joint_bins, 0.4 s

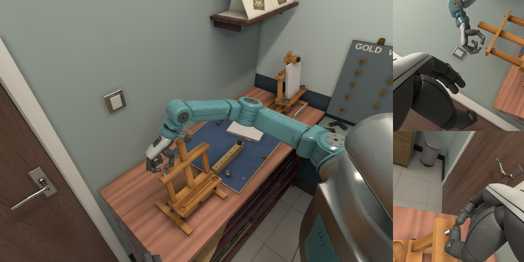R joints 99 52 -72 81 87 -74 16, 600 -288 1076, -12 12 -98, 96 28 -8, 3, tips 18 33 106, 19 58 108, 6 45 64. L joints 58 20 -25 91 83 -60 -50, 598 42 1079, 42 -53 -73, -8 78 -62, 42, tips 15 -18 124, 24 -76 126, 6 -76 126. Torso joints 282. Base. Camera 452 250 1696, 3 -77 -64, -100 1 -6

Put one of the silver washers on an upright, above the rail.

122 131 127 135 125 134 132 0 128 128 128 128 128 128 128 128 128 128 128 128 128 128 128 128 112 128 128 128 128 128 128 128 128 128 128 128 128 128
